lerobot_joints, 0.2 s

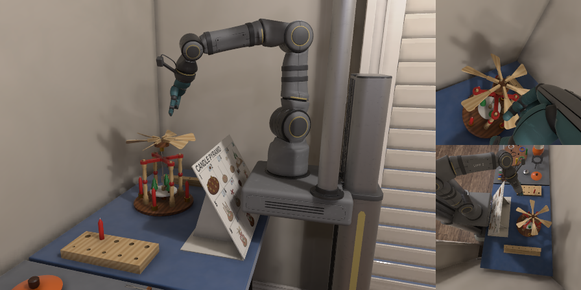R joints -34 -8 -10 110 -27 67 108, 427 92 384, 18 34 -92, 36 -90 -26, 15, tips 12 20 104, 13 59 105, 5 36 62. Torso joints 587. Base. Camera -5 1032 537, 27 -93 -25, -96 -28 0
{"j1.pos": -34.4, "j2.pos": -8.2, "j3.pos": -10.5, "j4.pos": 110.0, "j5.pos": -27.0, "j6.pos": 66.7, "j7.pos": 108.1, "grip.pos": 19, "thumb_x.pos": 12.4, "thumb_y.pos": 20.1, "thumb_z.pos": 104.0, "index_x.pos": 12.9, "index_y.pos": 59.0, "index_z.pos": 104.8, "middle_x.pos": 5.4, "middle_y.pos": 36.3, "middle_z.pos": 62.0, "t1.pos": 587.1, "forward.pos": 0.0, "left.pos": 0.0, "turn_left.pos": 0.0}

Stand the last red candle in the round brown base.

{"j1.pos": -35.2, "j2.pos": -7.1, "j3.pos": -11.1, "j4.pos": 115.4, "j5.pos": -27.6, "j6.pos": 47.5, "j7.pos": 100.3, "grip.pos": 18, "thumb_x.pos": 12.1, "thumb_y.pos": 20.1, "thumb_z.pos": 103.9, "index_x.pos": 12.9, "index_y.pos": 59.5, "index_z.pos": 104.8, "middle_x.pos": 5.4, "middle_y.pos": 36.7, "middle_z.pos": 61.3, "t1.pos": 587.1, "forward.pos": 0.1, "left.pos": -0.1, "turn_left.pos": 0.0}
